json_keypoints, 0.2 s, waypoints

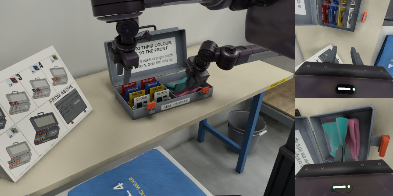R 427 46 68, 48 -3 -88, -88 6 -48, 6. L 396 381 203, 26 0 -97, -97 0 -26, 41. Base. Camera -371 738 638, 73 -43 -53, -51 -86 0
{"right": {"points": [369.8, 49.3, 172.9, 438.6, 44.9, 73.8, 416.1, 46.5, 61.5]}, "left": {"points": [364.7, 380.7, 318.6, 366.5, 380.8, 194.9, 425.1, 380.8, 210.6]}, "base": [0.0, 0.0, 0.000]}

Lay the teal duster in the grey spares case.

{"right": {"points": [362.0, 49.6, 165.5, 431.3, 45.2, 66.7, 407.7, 46.8, 53.7]}, "left": {"points": [364.8, 380.7, 318.6, 366.6, 380.8, 194.8, 425.1, 380.8, 210.5]}, "base": [0.0, -0.2, 0.000]}
